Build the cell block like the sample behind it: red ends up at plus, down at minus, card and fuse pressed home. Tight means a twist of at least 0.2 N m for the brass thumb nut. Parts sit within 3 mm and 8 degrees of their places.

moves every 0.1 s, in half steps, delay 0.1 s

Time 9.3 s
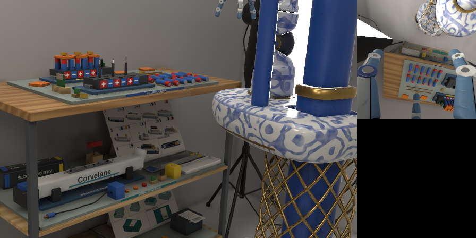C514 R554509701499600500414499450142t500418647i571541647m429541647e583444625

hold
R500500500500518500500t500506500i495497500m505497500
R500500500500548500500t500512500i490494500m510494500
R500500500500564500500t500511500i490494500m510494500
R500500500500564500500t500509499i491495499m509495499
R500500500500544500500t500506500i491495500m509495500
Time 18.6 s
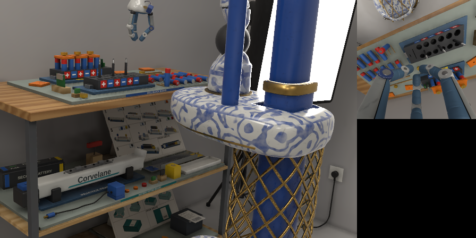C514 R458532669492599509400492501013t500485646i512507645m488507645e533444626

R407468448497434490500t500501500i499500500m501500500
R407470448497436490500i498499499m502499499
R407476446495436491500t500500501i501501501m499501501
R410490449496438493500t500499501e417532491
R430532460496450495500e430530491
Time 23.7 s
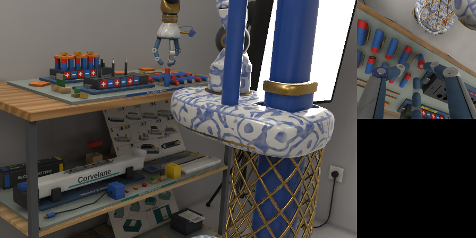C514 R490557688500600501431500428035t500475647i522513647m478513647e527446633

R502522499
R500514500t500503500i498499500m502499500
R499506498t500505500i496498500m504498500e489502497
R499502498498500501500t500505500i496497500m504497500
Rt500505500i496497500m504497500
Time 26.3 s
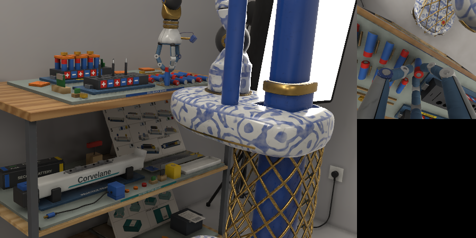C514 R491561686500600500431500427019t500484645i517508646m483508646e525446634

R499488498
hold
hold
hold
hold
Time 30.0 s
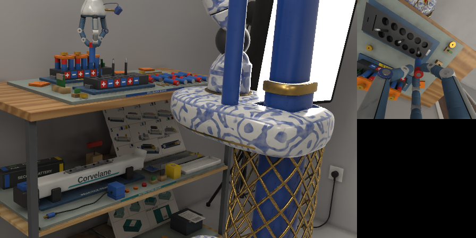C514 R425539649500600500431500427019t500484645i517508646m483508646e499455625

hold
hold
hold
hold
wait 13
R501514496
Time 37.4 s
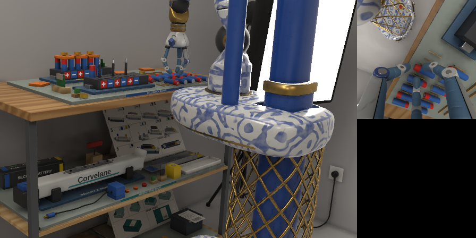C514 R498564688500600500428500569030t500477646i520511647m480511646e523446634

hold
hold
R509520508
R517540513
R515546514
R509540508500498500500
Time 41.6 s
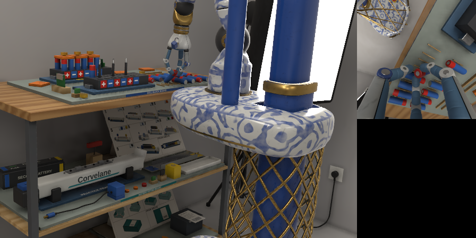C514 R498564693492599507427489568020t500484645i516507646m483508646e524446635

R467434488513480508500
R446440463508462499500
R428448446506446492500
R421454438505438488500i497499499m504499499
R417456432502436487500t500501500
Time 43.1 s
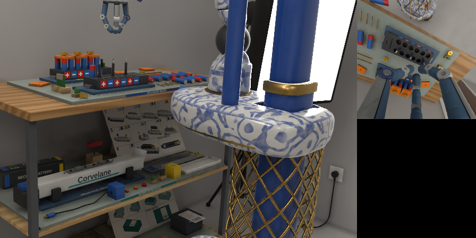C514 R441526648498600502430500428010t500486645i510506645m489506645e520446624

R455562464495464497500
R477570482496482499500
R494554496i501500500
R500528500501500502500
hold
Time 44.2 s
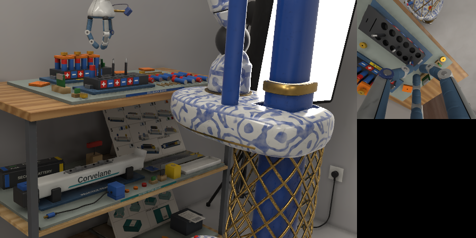C514 R433539641500600500448500414015t500484646i513508647m487508647e508451622

R500482500t500490500i509505500m491505500
R500484500t500491500
hold
hold
hold
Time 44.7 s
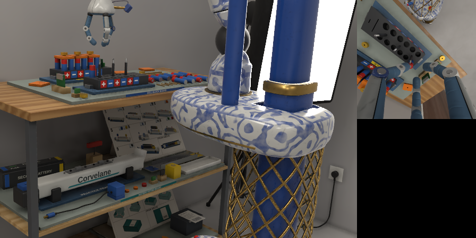C514 R433536641500600500448500414034t500475647i521512647m479512647e508451622

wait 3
B498501500
B492504500
B484509500
B476513500
B469517500
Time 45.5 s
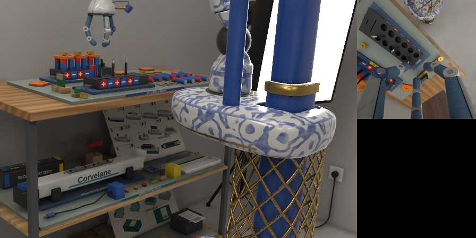C514 R434536638500600500448500414035t500474647i522513647m478513647e510451618

B463519500
B460521499
B459522499
B460522500
B463520500
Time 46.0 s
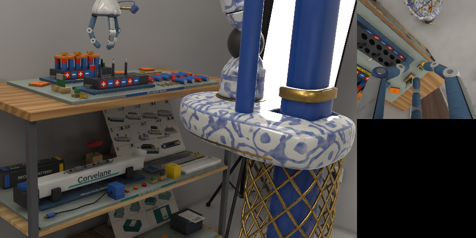C514 R440536619500600500448500415035t500474647i522513647m478513647e516451598

B467517500
B473514500
B481510500
B490506500
hold
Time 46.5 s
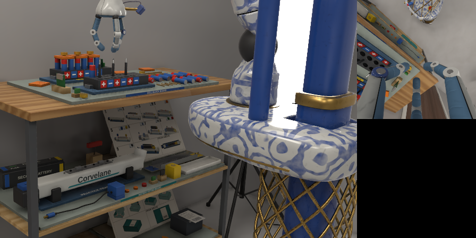C514 R447536599500600500448500415035t500474647i522513647m478513647e522451580

hold
hold
hold
R525508513t500498500i502501500m498501500
R553520527t500494500i506503500m495503500
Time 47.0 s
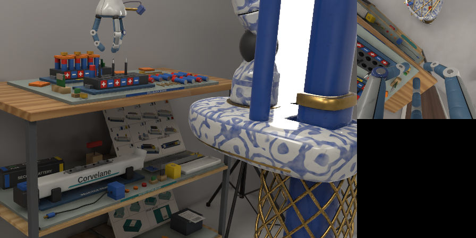C514 R447536599500600500448500415035t500474647i522513647m478513647e522451579

R580528539t500494500m495503500
R598536548500502500500
R603544553500506500500
R602548555499512498500
R598552554499516498500
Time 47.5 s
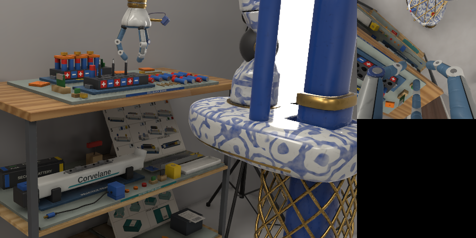C514 R467545610499600500446499416048t500468647i528516647m473516647e536446583

R594556556501520497500
R590562557502524499500
R586566558502530499500
R584570559499534498500
R580572558499536498500
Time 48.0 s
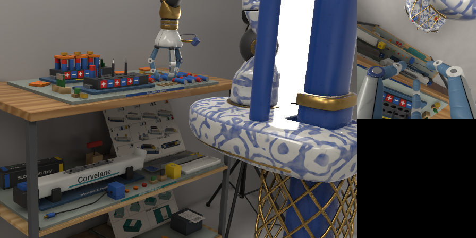C514 R490559623499600500433499426048t500468647i528516647m472516647e541445586

R577574557502538499500
R578578552502536499500
R574586545502534499500e441532563
R567594537502530499500
R561602526502524499500
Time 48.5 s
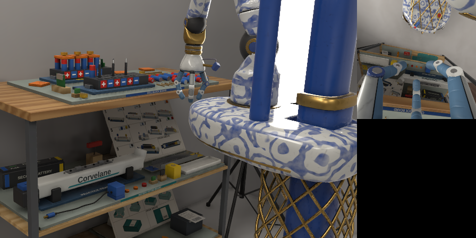C514 R513582639500600499411499455048t500468647i528516647m472516647e528450599

R553608514500518500500
R545614502500512500500
R537616490502506499500
R532616481
R524614475501502502500
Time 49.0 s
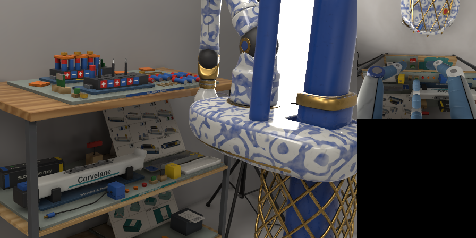C514 R526609643501600499405501469048t500468647i528516647m472516647e529468633

R522614470
R524612465e566640588
R526606458
R529602455
R529598448
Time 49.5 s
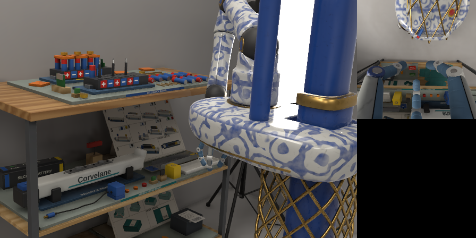C514 R534642634501600499405501470048t500468647i528516647m472516647e546503659

R532594443501500502500e548634518
R534590443e552628506
R533584445e542618495
R524566457
R515542470
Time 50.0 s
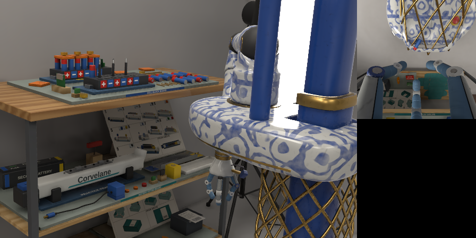C514 R542665621500600499405500470048t500468647i528516647m472516647e557538663

R510520484
R503506495
hold
hold
hold
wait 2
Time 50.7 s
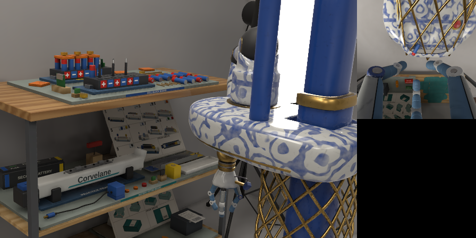C514 R545673615500600500405500470048t500468647i528516647m472516647e559545662

R500502500
R500512500e502514499
R500524500e504526499
R500536500e502538499
R500546500e499546498
R500550500e497550499
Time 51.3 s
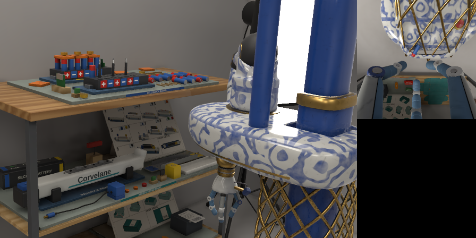C514 R545678615500600500405500470048t500468647i528516647m472516647e559550662

R500546500e497548499
R500546500e500548500
R500544500e500546500
R500546500e500546500
R500544500e500546500
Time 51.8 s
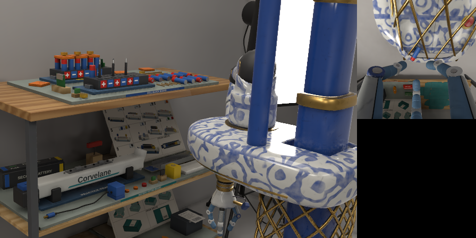C514 R545691615500600500405500470048t500468647i528516647m472516647e559563662

R500544500e500546500
R500546500e500546500
R500542500e500544500
R500544500e500544500
R500542500e500544500
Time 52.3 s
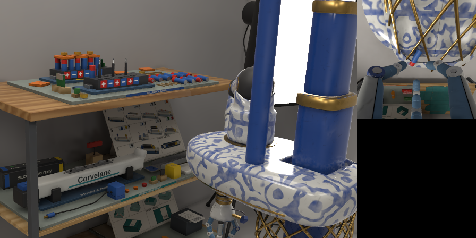C514 R545705615500600500405500470048t500468647i528516647m472516647e559575662

R500540500e500542500
R500532500e501536502
R500522500e503526501
R500510500e500512500
hold
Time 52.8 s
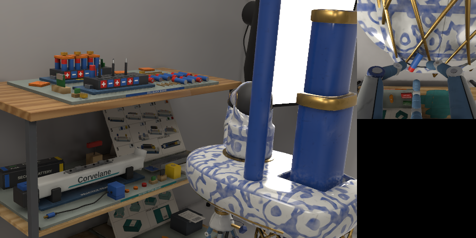C514 R545713615500600500405500470048t500468647i528516647m472516647e559585662

hold
hold
hold
R493520504t500502500i497499499m503498499
R488538508t500505499i493496498m507496498
R485548507t500501500i498499500m502499500
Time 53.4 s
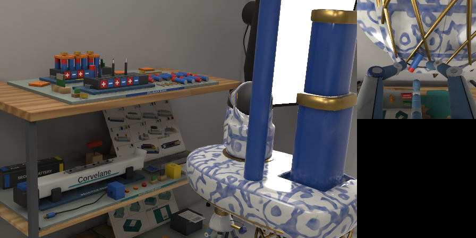C514 R544715615500600500405500470047t500468647i527516647m473516647e558586662

R487546506m499501501e491536490
R491540505t500499501e497532490
R496532501
R500522500i501501500m499500500
R502514499t500503500i498499500m503498500
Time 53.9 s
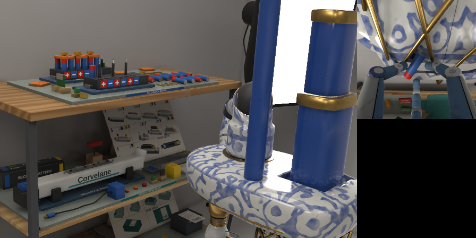C514 R542725617500600499405500470043t500470647i525514646m475515647e555595659

R500508500t500509500i493496500m508495500
R500502500502500499500t500512500i490494500m511494500
R500500500t500503499i497498499m504498499
Rt500506497i494496497m507496496
Rt500507496i493495496m507495495
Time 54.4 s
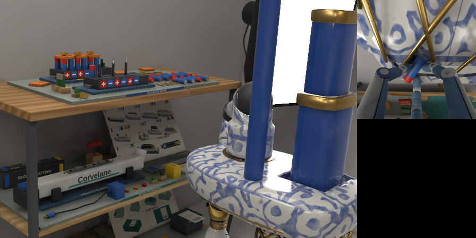C514 R542728617500600500405500470028t500478647i519511647m482511647e555597659

hold
Rm504496498
hold
hold
R500494500t500506498
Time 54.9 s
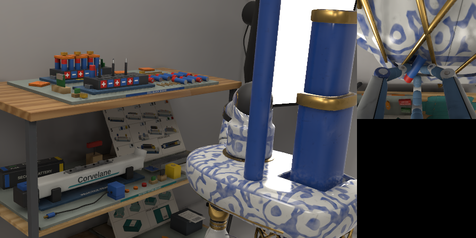C514 R542728617500600500405501470020t500479646i514510644m487510644e555597659

R500488500
R500482500
R500480500
R500486500
R500494500
